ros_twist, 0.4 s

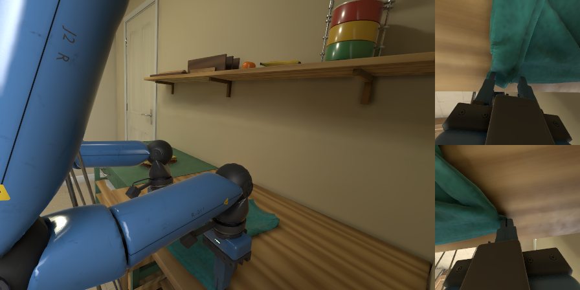R 275 -197 26, 0 0 -100, 0 -100 0, 2. L 256 33 25, 0 -21 -98, 0 -98 21, 47. Base. Camera 6 -446 397, 65 73 -21, 75 -65 8

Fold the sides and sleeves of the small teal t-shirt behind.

right_twist: {linear: {x: -0.001, y: -0.006, z: -0.001}, angular: {x: 0.00, y: 0.00, z: 0.00}}
right_gripper: {position: 0.003}
left_twist: {linear: {x: 0.000, y: -0.001, z: -0.009}, angular: {x: 0.00, y: 0.00, z: 0.00}}
left_gripper: {position: 0.047}
cmd_vel: {linear: {x: 0.000, y: 0.000}, angular: {z: 0.000}}
